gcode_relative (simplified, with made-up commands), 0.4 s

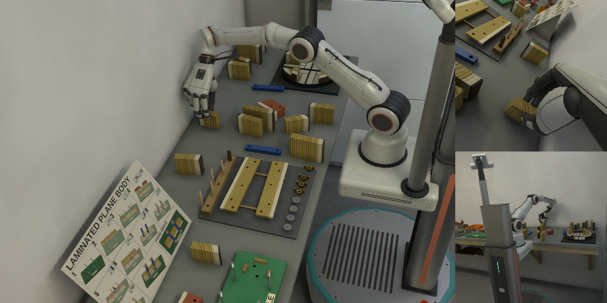R 743 -40 940, 0 0 -100, 10 99 0, 21, tips 21 46 176, 34 88 178, 9 89 177, -14 57 89, -30 57 79. Base. Camera 51 1382 2164, 30 -67 -68, -94 -32 -9

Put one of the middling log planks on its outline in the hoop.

G91 G1 X-18.3 Y-32.1 Z57.8 A-0.1 B0.1 C-5.6 S6.8
M100 (ring) 0.2 0.9 -3.7
M100 (little) -0.7 1.0 -2.5
